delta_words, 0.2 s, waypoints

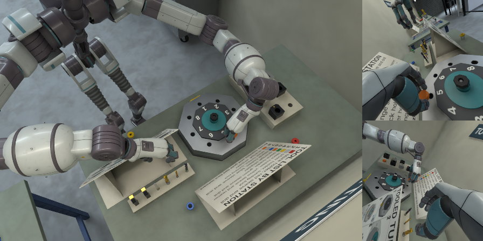R -141 873 306, 1 100 0, 100 -1 9, 46, tips 21 25 153, 34 91 155, 9 91 155. L 161 1031 470, 0 100 -1, 66 0 75, 26, tips 22 -34 153, 34 -80 154, 9 -81 154. Base. Camera 1164, -6 89 46, 100 7 0

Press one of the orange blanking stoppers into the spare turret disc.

R right 0 open 1t500500500i500500500 L left 14 down 18 near 8 cw 2 close 15t501492498i499504499m500504499 B500500500
